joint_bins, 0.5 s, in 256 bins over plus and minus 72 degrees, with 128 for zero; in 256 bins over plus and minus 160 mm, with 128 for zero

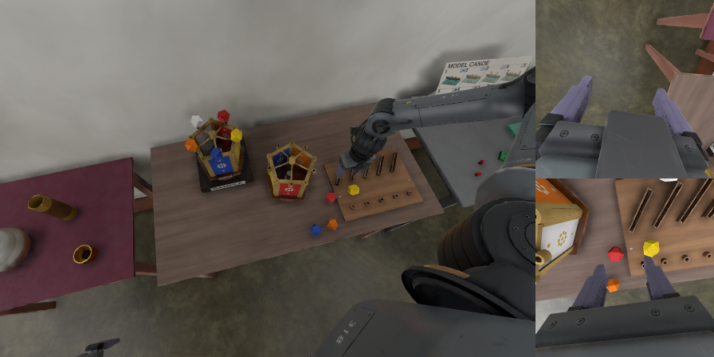R joints 76 88 -120 109 -48 -13 -46, 268 -500 190, 0 0 -100, -48 -87 0, 55. L joints -10 7 12 111 38 -105 7, 341 399 196, 1 0 -100, 82 -58 0, 94. Torso joints 637. Base. Camera 203 -41 956, 29 -28 -92, -69 -72 0

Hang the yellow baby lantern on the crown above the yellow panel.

107 120 116 109 163 135 131 149 128 128 128 128 128 128 128 255 128 128 128 128
